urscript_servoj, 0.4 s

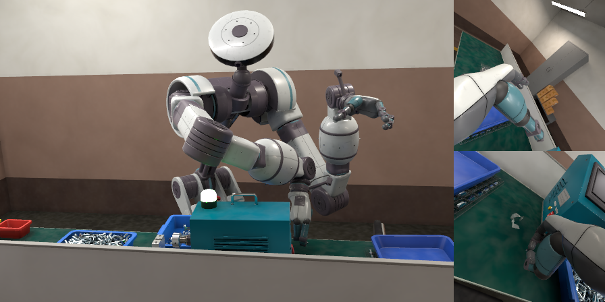R joints 120 26 -118 126 -124 101 -26, 557 -66 9, 0 0 -100, 66 -75 0, 0, tips 24 46 133, 28 70 135, 8 56 78. L joints 62 6 -6 139 21 -90 88, 680 61 427, 49 -84 -24, -86 -51 4, 119, tips 21 13 152, 30 -130 154, 6 -130 154. Torso joints 390. Camera 1686 -1104 720, -81 54 -25, 56 83 -4
servoj([2.0962, 0.4569, -2.0543, 2.1981, -2.1714, 1.7694, -0.4562]) # right
rq_move(255) # right
set_thumb([0.024, 0.046, 0.133]) # right
set_index([0.028, 0.070, 0.135]) # right
set_middle([0.008, 0.056, 0.078]) # right
servoj([1.0853, 0.1047, -0.1079, 2.4279, 0.3624, -1.5737, 1.5349]) # left
rq_move(0) # left
set_thumb([0.021, 0.013, 0.152]) # left
set_index([0.030, -0.130, 0.154]) # left
set_middle([0.006, -0.130, 0.154]) # left
set_torso([0.390])

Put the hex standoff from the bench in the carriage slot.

servoj([2.2251, 0.4083, -2.0628, 2.2139, -1.9206, 1.7955, -0.1645]) # right
rq_move(254) # right
set_thumb([0.024, 0.051, 0.131]) # right
set_index([0.028, 0.065, 0.132]) # right
servoj([1.0799, 0.1049, -0.1084, 2.4282, 0.3617, -1.5702, 1.5340]) # left
set_torso([0.391])
